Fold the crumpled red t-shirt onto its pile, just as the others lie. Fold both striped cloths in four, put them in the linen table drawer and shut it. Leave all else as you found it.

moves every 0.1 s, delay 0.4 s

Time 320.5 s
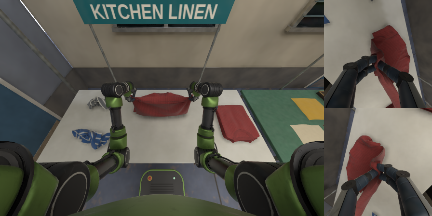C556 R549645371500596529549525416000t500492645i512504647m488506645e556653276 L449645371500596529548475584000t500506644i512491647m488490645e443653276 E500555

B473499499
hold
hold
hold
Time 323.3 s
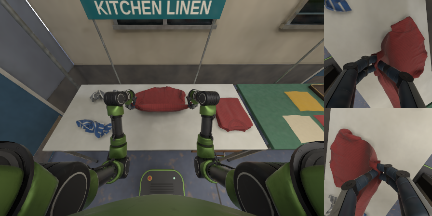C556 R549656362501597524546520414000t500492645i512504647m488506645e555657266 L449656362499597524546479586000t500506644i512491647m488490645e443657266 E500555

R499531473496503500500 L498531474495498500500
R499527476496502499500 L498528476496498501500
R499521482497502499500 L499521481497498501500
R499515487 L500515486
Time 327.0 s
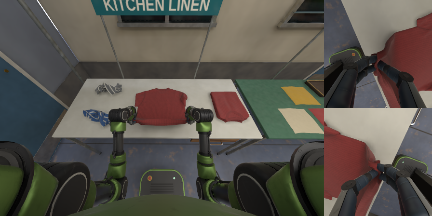C555 R548677346504599514542511410000t500492644i512504647m488506645e554660244 L448677346496599513541490591000t500505644i512491647m488490645e444660245 E500555

hold
hold
hold
R500502498 L500502498
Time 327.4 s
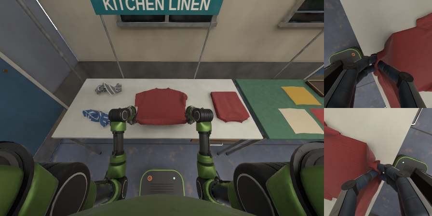C556 R548677345504599514542511410000t500492644i512504647m488506645e554660243 L448677345496599513541490591000t500505644i512491647m488490645e444660243 E500555

R501506496499501500500 L501506496499500500500
R501512492 L501512492499499500500
R502517489498502500500 L502517490498499500500
R502523486497503500500 L502523487497498500500
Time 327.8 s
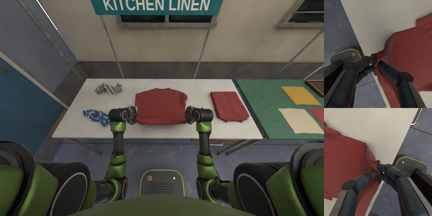C556 R548677346504599514542511410000t500492644i512504647m488506645e554660243 L448677346496599513541490591000t500505644i512491647m488490645e444660244 E500555

R502528484496503500500 L503528485497498500500
R502531483496503500500 L503531483496497501500
R503533482496503500500 L503532483496497501500
R503533481496503500500 L503533483496498501500
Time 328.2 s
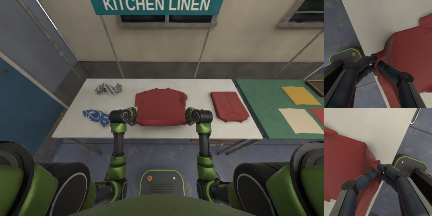C556 R548680344504599512541510409000t500492644i512504647m488506645e554660241 L448680344496599512541491591000t500505644i512491647m488490645e444660241 E500555

R503533482496503500500 L502532483497498500500
R502530483496503499500 L502530484497498500500
R502526485497503499500 L502526486497498500500
R502520488 L502520489
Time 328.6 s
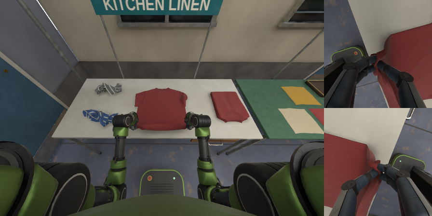C556 R549690339504600508538506408000t500492644i512504647m488506645e555659235 L449690339496600507538495592000t500505644i512491647m488490645e444659236 E500555

R501514491499502500500 L502514492498499500500
R501508494 L501508495
hold
hold
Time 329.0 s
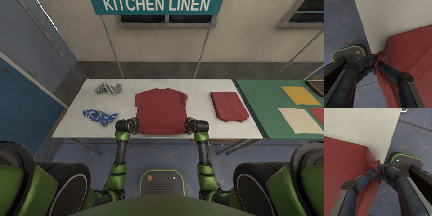C555 R550700334505600503535501406000t500492644i512504647m488506645e555659230 L450700335495600504536498593000t500505644i512491647m488489645e444659231 E500555

R500500499
hold
hold
hold
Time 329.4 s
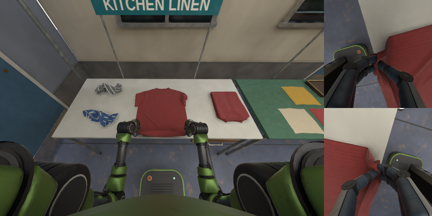C555 R550703332505600502533500406000t500492644i512504647m488506645e555658228 L450703333495600502535500594000t500505644i512491647m488489645e443659230 E500555

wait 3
R500501498 L500502498
R500504497 L500504497
R500508495 L500509495
R500513494 L500512493
R500517492 L500517491
R500520490 L500520490
R500522489 L500522490
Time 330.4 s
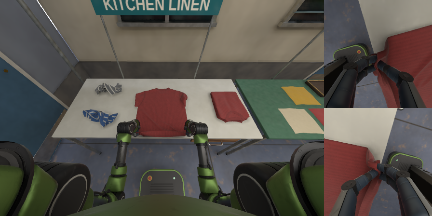C556 R550704331505600502533500406000t500492644i512504647m488506645e555658228 L450704332495600502535500594000t500505644i512491647m488489645e443659229 E500555

R500523489 L500522490
R500521490500500500500 L500521490
R500519491 L500518491
R500514493 L500514493
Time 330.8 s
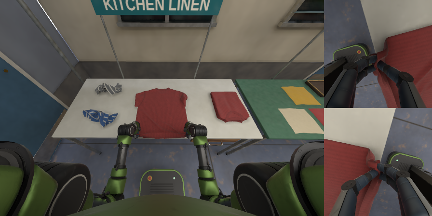C555 R550709330505600502533500406000t500492644i512504647m488506645e555658226 L450709330495600502535500594000t500505644i512491647m488489645e443658227 E500555

R500510495 L500511494
hold
hold
hold
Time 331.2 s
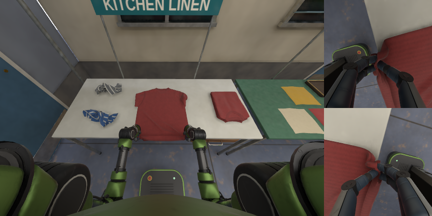C555 R550716327505600502533500406000t500492644i512504647m488506645e555657223 L450716328495600502535500594000t500505644i512491647m488489645e443658224 E500555

hold
hold
hold
hold
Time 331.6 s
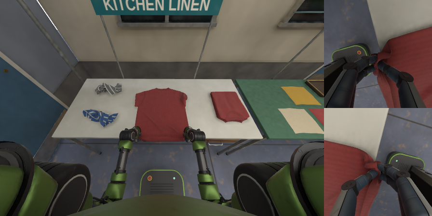C555 R550718326505600502533500406000t500492644i512504647m488506645e555657222 L450718326495600502535500594000t500505644i512491647m488489645e443657223 E500555

R500500500
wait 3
Rt500529481i500475485m500479488 Lt500472481i500526486m500520490
Rt500518488i500486491m500489493 Lt500483489i500516491m500511494
Rt500495498i500508498m500508499 Lt500507499i500495498m500494500
Rt500478501i500524500m500522501 Lt500524502i500480500m500482502
Rt500475503i500527501m500525503 Lt500527502i500477500m500480502
Rt500480502m500518502 Li500482501
Rt500492500i500508500m500507500 Lt500508500i500493500m500494500
Rt500499500
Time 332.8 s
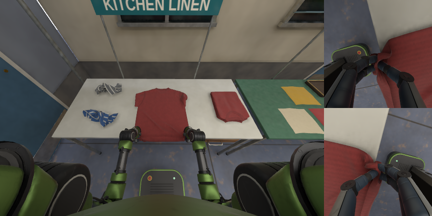C555 R550718326505600502533500406000t500492643i512506645m488508644e555657222 L450718326495600502535500594000t500507643i512491646m488488645e443657223 E500555

Lt500499500
hold
hold
L500499499
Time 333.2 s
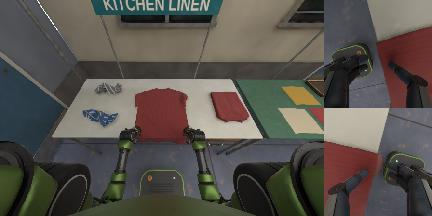C555 R550719326505600502533500406046t500467645i512531647m488531647e555657222 L450718326495600502535500594046t500532645i512469646m488469647e443657223 E500555

hold
R500499499
L500499499
hold
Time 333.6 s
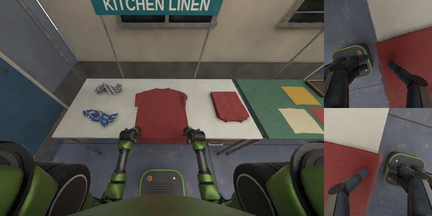C555 R550719326505600502533500406045t500468645i512531646m488530646e555657222 L450718326495600502535500594045t500532645i512469646m488469646e443657223 E500555

R500499499 L500498500
R500498500
R500496500 L500496500
R500492500 L500493500
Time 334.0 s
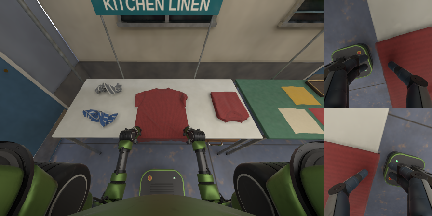C555 R550718326505600502533500406045t500468645i512531646m488530646e555657222 L450718326495600502535500594045t500531645i512469646m488469646e443657223 E500555

R500487500500499500500 L500487500500501500500
R500481501500498500500 L500481501
R500476501 L500475501500502500500
R500473502500498500500 L500473502500502500500
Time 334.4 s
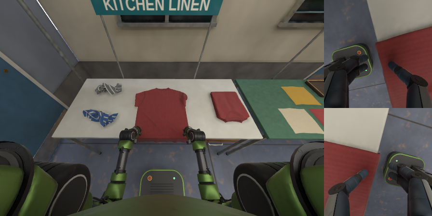C555 R550718326505600502533500406045t500468645i512531646m488530646e555657222 L450718327495600502535500594045t500531645i512469646m488469646e443657223 E500555

R500474502500498500500 L500474502500502500500
R500478501 L500479501
R500484501 L500484500500501500500
hold
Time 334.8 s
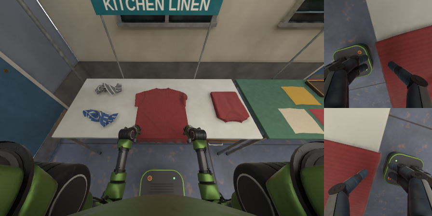C555 R550713326505600502535500406045t500468645i512531646m488530646e555657222 L450713327495600502536500593045t500531645i512469646m488469646e443657223 E500555

R500495499
hold
hold
hold
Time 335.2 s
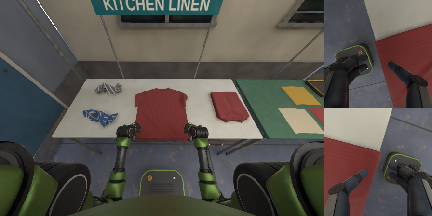C555 R550706327505600502536500407045t500468645i512531646m488530646e555657223 L450706327495600502538500593045t500531645i512469646m488469646e443658224 E500555

hold
R501498503500498500500 L498498503501502501500
R502497508501496499500 L496496508501504502500
R503494516502492497500 L493493516502508503500
R504491524503489496500 L491491524503511504500
R505488532505485495500 L487488532505515505500
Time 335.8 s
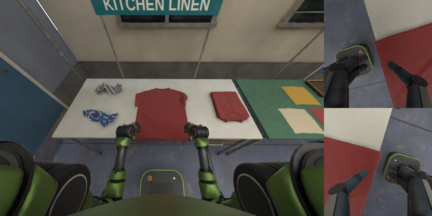C555 R550705327505600502536500407045t500468645i512531646m488530646e555657223 L450705328495600502538500592045t500531645i512469646m488469646e443658224 E500555

R507486538506483494500 L484486538506517506500
R507484541506481494500 L483485541506519506500
R508483543506480493500 L482483543506520506500
R508483543506480493500 L482483543506520506500
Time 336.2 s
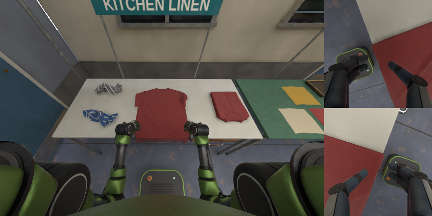C555 R551703331507600504543501410045t500468645i512531646m488530646e554658227 L448703332493600504544499590045t500531645i512469646m488469646e444658228 E500555

R508483543506480493500 L482483543506520507500
R508484543506480493500 L482484543506520507500
R508483542506480493500 L482484543507520507500
R507485539506482494500 L483484540506518506500
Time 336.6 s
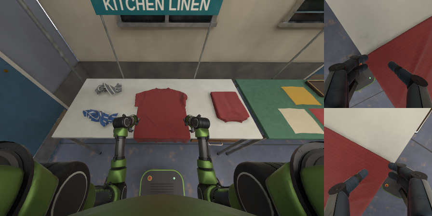C556 R553699344512599512560502420045t500468645i512531646m488530646e554659238 L443699344488599512561498579045t500531645i512469646m488469646e444660239 E500555

R506486534505484495500 L485486535506516505500
R505489527504488496500 L489489526504512504500
R504492519503491497500 L492492518503509503500
L496495510
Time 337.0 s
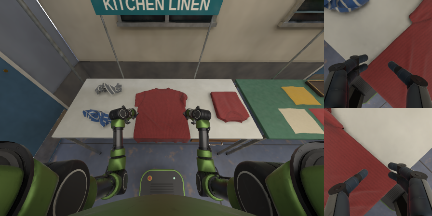C556 R556694358516596521576502435045t500468645i512531646m488530646e555659250 L438694358484596521577498564045t500531645i512469646m488469646e443659252 E500555

R501497504 L498497505501503501500
hold
hold
L500499499
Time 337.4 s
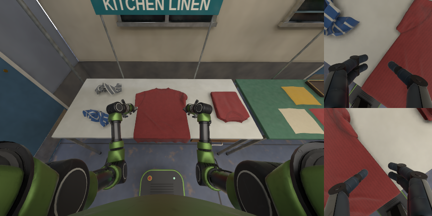C556 R558690367517594528585500447045t500468645i512531646m488530646e556658258 L434690368483594529586500551045t500531645i512469646m488469646e441658260 E500555

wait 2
B506501500
B515502500
B526503499
B536503499
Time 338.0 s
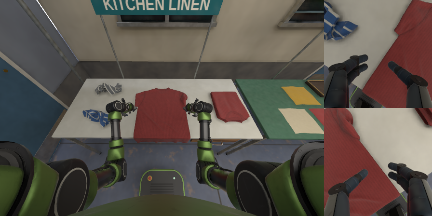C556 R558690369517594529586500449045t500468645i512531646m488530646e556658260 L433690370483594530587500549045t500531645i512469646m488469646e441658262 E500555

B544504499
B550505499
B554506499
B555506499
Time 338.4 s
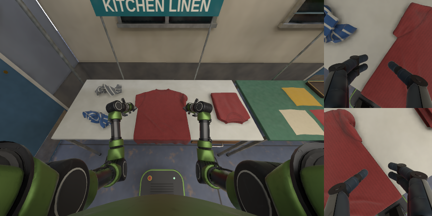C555 R558689370517594530586500449045t500468645i512531646m488530646e556658262 L433689371483594530587500549045t500531645i512469646m488469646e441658264 E500555

B553506498
B550505498
B544505499
B537504500
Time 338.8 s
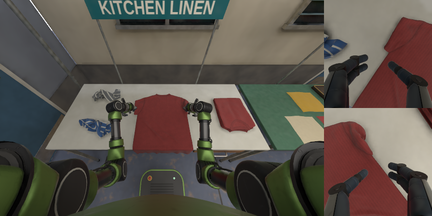C556 R558690369517594529586500449045t500468645i512531646m488530646e556658260 L433690370483594530587500549045t500531645i512469646m488469646e441658262 E500555

B528503499
B517501499
hold
hold
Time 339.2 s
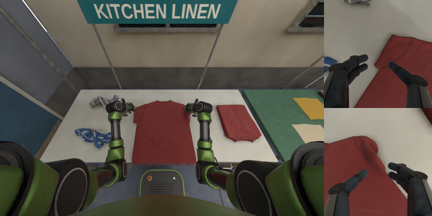C556 R558690368517594529586500449045t500468645i512531646m488530646e556658259 L433690369483594530587500549045t500531645i512469646m488469646e441658260 E500555

hold
hold
hold
hold
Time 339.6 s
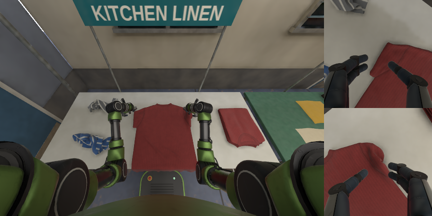C556 R558690367517594529586500449045t500468645i512531646m488530646e556658257 L433690368483594529587500549045t500531645i512469646m488469646e441658259 E500555

hold
hold
hold
hold
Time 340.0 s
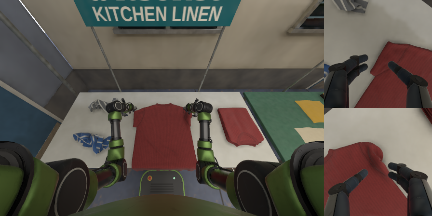C555 R558690369517594529586500449045t500468645i512531646m488530646e556658260 L433690370483594530587500549045t500531645i512469646m488469646e441658262 E500555

hold
hold
R500500499 L500500499
R500505499e500506501 L500505499e500506501
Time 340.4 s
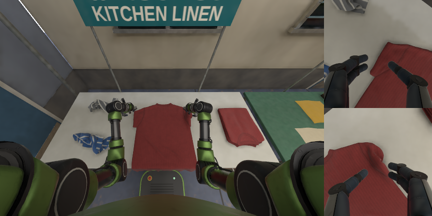C556 R558690369517594529586500449045t500468645i512531646m488530646e556658260 L433690370483594530587500549045t500531645i512469646m488469646e441658262 E500555

R500514498e500514501 L500513498e500514501
R500522499e500522501 L500522499e500522501
R500526499e500526501 L500526499e500526501
R500523500e500525502 L500524500e500525501
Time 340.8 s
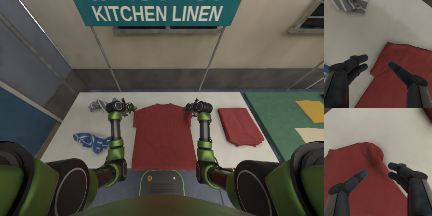C556 R558690369517594529586500449045t500468645i512531646m488530646e556658260 L433690370483594530587500549045t500531645i512469646m488469646e441658262 E500555

R500516499e500518501 L500516499e500518501
R500507499
hold
hold
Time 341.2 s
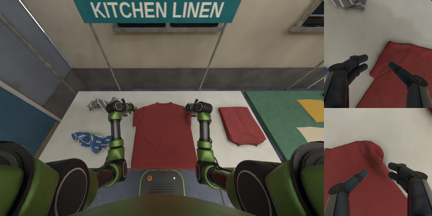C556 R558690369517594529586500449045t500468645i512531646m488530646e556658260 L433690370483594530587500549045t500531645i512469646m488469646e441658262 E500555

hold
hold
R501500502500498500500 L500499501500502500500
R502499505500496500500 L500499504500504500500
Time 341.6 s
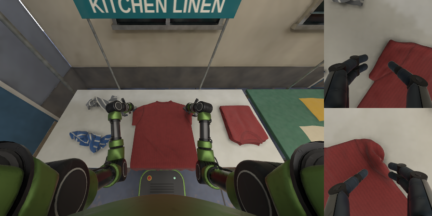C556 R558690369517594529586500449045t500468645i512531646m488530646e556658260 L433690370483594530587500549045t500531645i512469646m488469646e441658261 E500555

R503498511501492500500 L499498508501507500500
R505498517501489500500 L499497511501510500500
R506497524502485500500 L498496515501514500500
R508496528502482500500 L497496518501516501500
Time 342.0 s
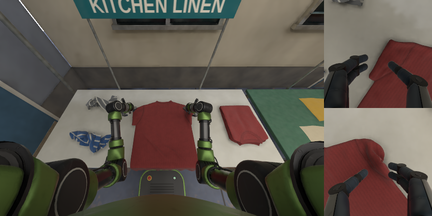C556 R558690369517594529586500450045t500468645i512531646m488530646e556658260 L433690370484594530588500548045t500531645i512469646m488469646e441658262 E500555

R508495530502480500500 L497496520502518501500
R508495530502480499500 L497496520502519500500
R508496528501481499500 L497496519502518500500
R507496525501483500500 L497496517501515500500
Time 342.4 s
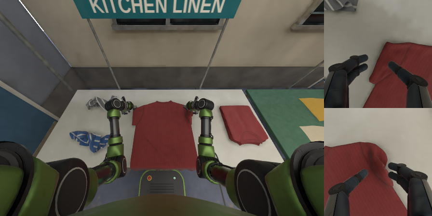C556 R559689375513594532592500461045t500468645i512531646m488530646e557657265 L433689374487594532593500538045t500531645i512469646m488469646e440657265 E500555

R505497520501487500500 L499497513501512500500
R504497514501491500500 L499497509501509500500
hold
R501498503
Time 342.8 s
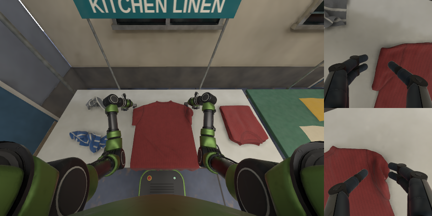C556 R562688384507593536598500481045t500468645i512531646m488530646e560653276 L432688380493593536598500519045t500531645i512469646m488469646e437654273 E500555

R500499500500499500500
hold
hold
R500503498499499500500 L502503500498500500500
